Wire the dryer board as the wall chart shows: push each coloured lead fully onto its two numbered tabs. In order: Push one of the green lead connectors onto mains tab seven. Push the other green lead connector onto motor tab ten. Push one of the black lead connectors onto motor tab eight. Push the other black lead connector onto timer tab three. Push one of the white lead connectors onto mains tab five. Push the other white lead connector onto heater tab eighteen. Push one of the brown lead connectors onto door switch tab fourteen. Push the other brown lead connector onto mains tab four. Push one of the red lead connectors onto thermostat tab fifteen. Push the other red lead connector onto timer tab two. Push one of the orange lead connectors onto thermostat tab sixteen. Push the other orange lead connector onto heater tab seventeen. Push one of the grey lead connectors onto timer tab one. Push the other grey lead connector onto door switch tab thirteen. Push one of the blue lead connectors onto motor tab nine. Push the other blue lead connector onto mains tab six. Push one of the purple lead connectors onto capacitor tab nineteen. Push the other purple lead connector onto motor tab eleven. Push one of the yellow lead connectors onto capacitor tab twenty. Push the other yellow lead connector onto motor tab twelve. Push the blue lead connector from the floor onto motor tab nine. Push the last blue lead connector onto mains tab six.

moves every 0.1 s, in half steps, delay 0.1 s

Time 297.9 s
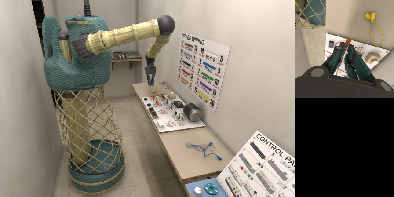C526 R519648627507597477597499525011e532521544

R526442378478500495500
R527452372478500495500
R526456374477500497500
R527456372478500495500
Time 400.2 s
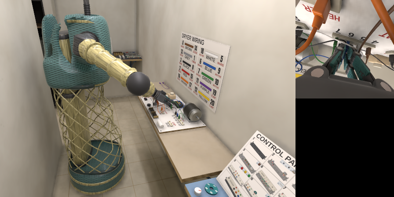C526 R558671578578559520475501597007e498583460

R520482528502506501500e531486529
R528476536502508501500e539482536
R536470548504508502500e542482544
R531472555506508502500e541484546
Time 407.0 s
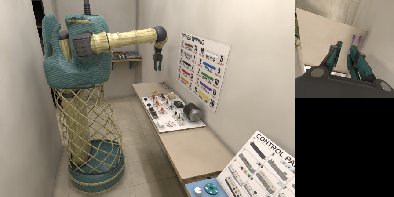C526 R537645708502600491596501526026e528544600

R538614499
R532596503
R526564505
R522536505
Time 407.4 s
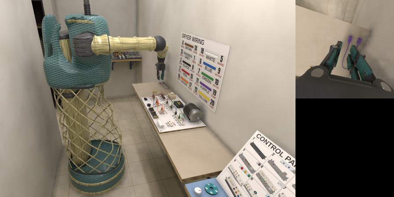C526 R545668709501600493597501526026e528561603

R513514501
R503504499
hold
hold
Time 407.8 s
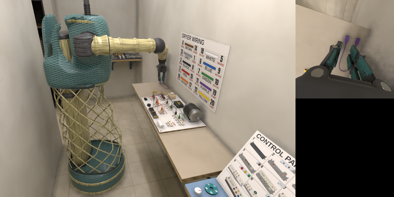C526 R547670709502600493596500526026e527565604

hold
hold
hold
R498510499500494500500
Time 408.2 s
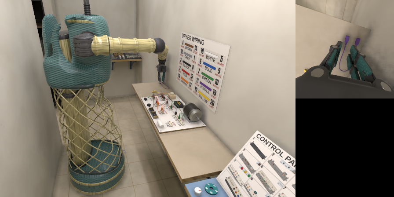C526 R547670709502600493596500526026e527565604

R498522499500490500500
R496528498500488500500
R496526498500488500500
R498524499
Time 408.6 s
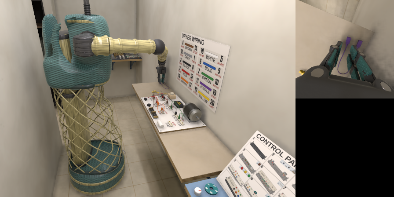C526 R547675709502600493594500533026e527567605

R500522500
R500518500
R498512499
R498506499
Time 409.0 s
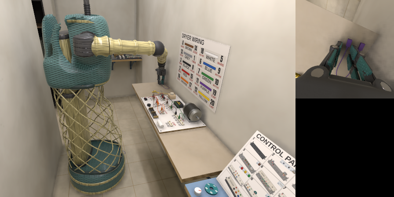C526 R547679709502600493594500535026e526570605

R500506500500500500490
R500506500500500500490
R498504499500500500490
R500504500500500500497
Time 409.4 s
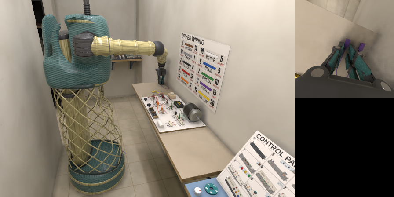C526 R547679709502600494594500535016e526571605

R500504500500500500493
hold
hold
hold
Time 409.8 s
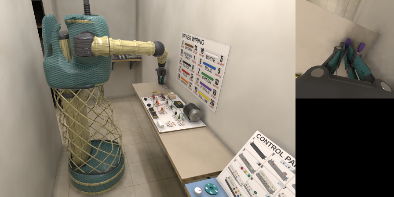C526 R547679709502600494594500535011e526571605

hold
hold
hold
hold
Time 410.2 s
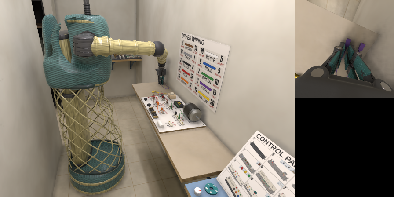C526 R547679709502600494594500535011e526571605

R496496498
R494488499
R491470501502500501500
R491454501e507462490
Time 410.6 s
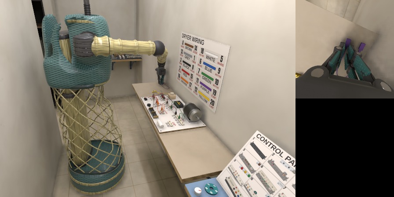C526 R546678709502600494594500535011e527570604

R491436501504502502500
R490424502
R489404504504502502500
R488390508504502502500
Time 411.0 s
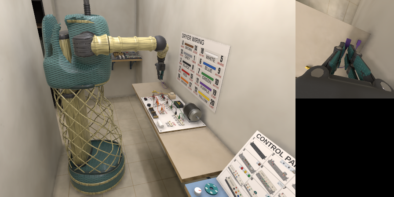C526 R544663709501600497594500534011e528560601

R489372510502504501500
R488360508501504503500
R487350501501504503500
R489346491502504501500
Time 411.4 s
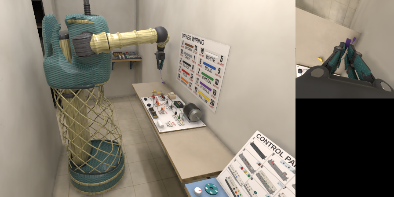C526 R541635711501600499595500532011e529544597

R493346475502504501500
R495356461501504503500
R498372443499504502500
R501388426499504502500
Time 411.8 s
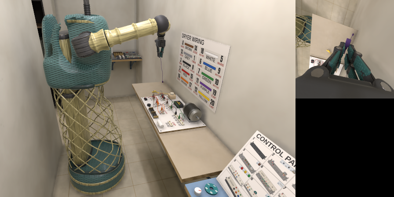C526 R540603704501600501596499529011e529526588

R501404407
R502418390499502502500
R504438369
R504452354499502502500
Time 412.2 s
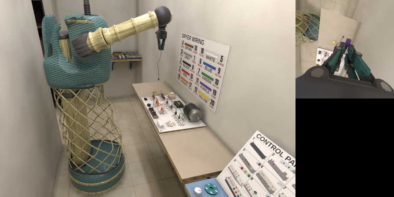C526 R540583683501600501596499527011e529512567

R506472339
R511484328
R511494322
R512498325
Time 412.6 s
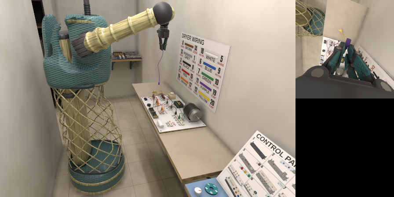C526 R541577648501600502596498527011e527507533

R513500323
R512500325
R513502323e435526348
R517502318e423534349
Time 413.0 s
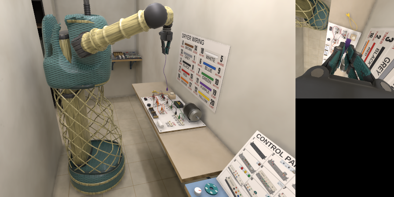C526 R544577611501600502596499527011e516510497

R520502317e414538356
R521502315e407542367
R523500314e399544374
R524502312e396546388
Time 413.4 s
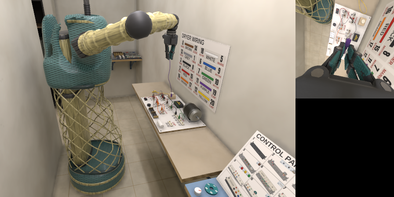C526 R548577571500600502596499527011e497518466

R526504309e395548400
R528506308e401550416
R532506309e406546429
R533510312e414546441
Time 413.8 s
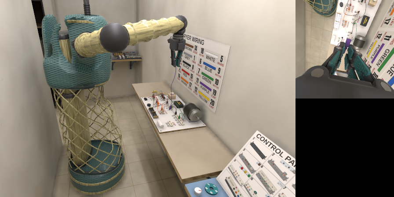C526 R553578530500600502596499527011e474528443

R535512313e423544452
R537514318e439536465
R536516324e450526474
R534516339e462520482
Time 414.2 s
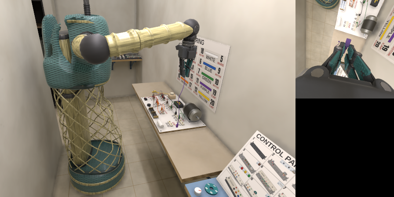C526 R561580491500600502596499527011e458538432

R533514353e477518488
R531514372e490516493
R528516388
R524514404
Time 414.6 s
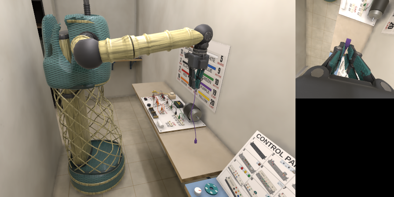C526 R567583460500600502596500527011e452541430

R521512420
R516508437
R513506454
R508504471
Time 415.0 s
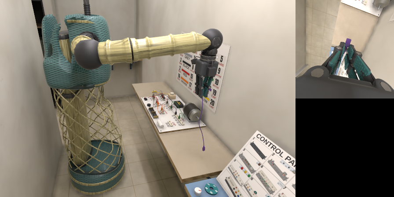C526 R571586444500600502596500527011e453542430

R505502483
hold
hold
hold
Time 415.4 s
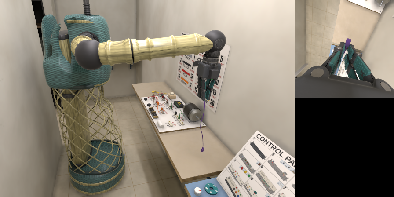C526 R573586440500600501596500527011e453542430

hold
hold
R499498508
hold
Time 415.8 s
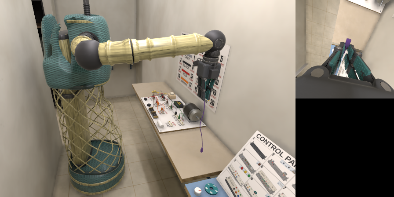C526 R573586441500600501596500526011e453542430

hold
hold
hold
R499500502
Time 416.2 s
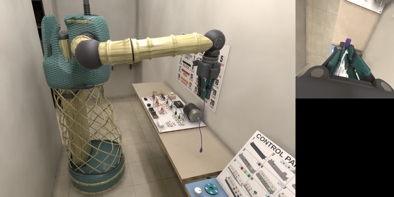C526 R573586441500600501596500527011e453542430

hold
hold
hold
hold
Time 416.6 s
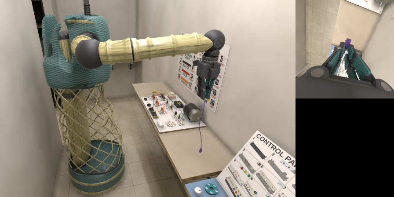C526 R573586442500600500596500527011e453542430

hold
hold
hold
R499504508
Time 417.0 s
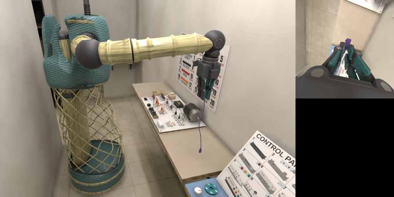C526 R572586441500600501596500526011e453542430

R496514515
R493530525
R490544533
R487560546498500499500
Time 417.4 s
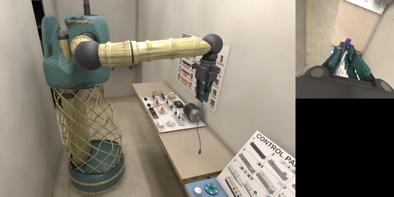C526 R572592444500600501596500526011e453543430

R483574560496500498500
R480576572494500498500
R479572580492500499500
R476568586490500498500
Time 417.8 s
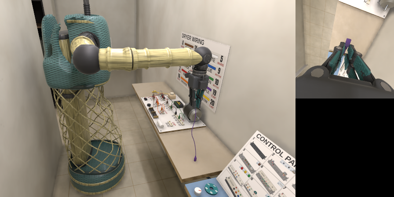C526 R568607458501600497596500526011e451546429

R476568587491500496500e510518502
R475568589489500495500
R474570585485500496500
R478570582475500493500
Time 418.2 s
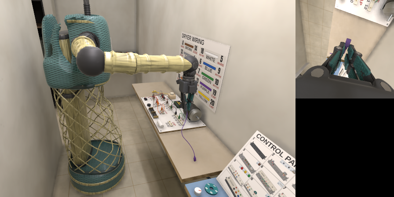C526 R563622477504599487596500526011e454549429

R479574580467500490500
R478572582459500489500
R477570584454500487500e603506555
R477570584452500486500e616516569
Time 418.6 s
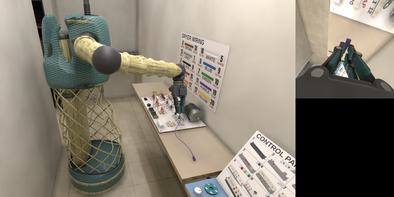C526 R558638494511592461596500526011e467549435

R479572580454500487500e625522584
R480574572461500490500e617528587
R483574565473500493500
R484568552485500496500
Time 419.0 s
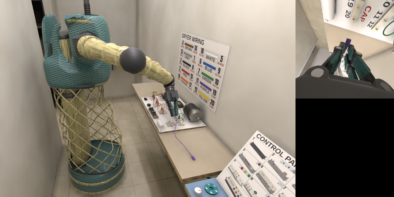C526 R554654510518574435596500526011e492553452

R488554538
R494534524e518526519
R496522514
R498510506
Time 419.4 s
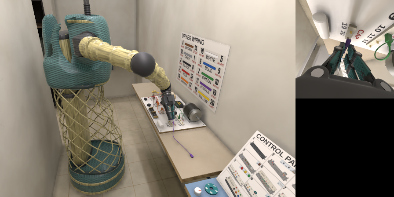C526 R552665517519570432596500526011e503560462

hold
hold
hold
hold
